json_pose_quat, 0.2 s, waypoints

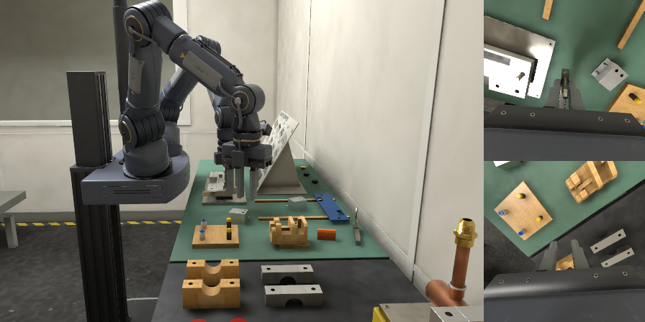R 366 -505 159, 0 0 -100, 86 -51 0, 23. L 326 -193 80, 0 0 -100, 23 -97 0, 13. Base. Camera 317 -1365 449, 4 97 -24, 100 -4 0
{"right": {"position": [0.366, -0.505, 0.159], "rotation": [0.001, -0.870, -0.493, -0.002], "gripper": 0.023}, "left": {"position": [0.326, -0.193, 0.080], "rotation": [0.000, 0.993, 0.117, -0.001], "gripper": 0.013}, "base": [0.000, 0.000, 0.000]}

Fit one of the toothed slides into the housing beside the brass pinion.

{"right": {"position": [0.366, -0.504, 0.159]}, "left": {"position": [0.321, -0.154, 0.115], "rotation": [0.000, 0.975, 0.224, -0.001], "gripper": 0.000}}
